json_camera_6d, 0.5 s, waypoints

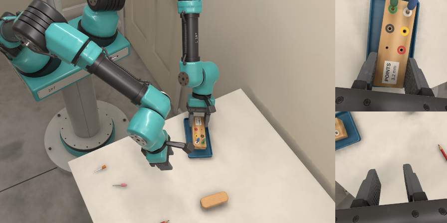R -4 150 1073, 30 56 77, -7 82 -57, 40. L 115 40 1290, -8 92 39, -99 -4 -10, 46. Camera 1124, 6 -57 -82
{"right": {"position": [-0.004, 0.150, 1.073], "rotation": [0.952, -0.113, -0.284, -0.073, 0.819, -0.568], "gripper": 0.040}, "left": {"position": [0.115, 0.040, 1.290], "rotation": [0.075, 0.396, -0.915, -0.994, -0.042, -0.100], "gripper": 0.046}}

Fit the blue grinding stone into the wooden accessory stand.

{"right": {"position": [-0.004, 0.151, 1.073], "rotation": [0.952, -0.113, -0.285, -0.073, 0.820, -0.568], "gripper": 0.040}, "left": {"position": [0.113, 0.043, 1.292], "rotation": [0.033, 0.393, -0.919, -0.997, -0.057, -0.060], "gripper": 0.036}}
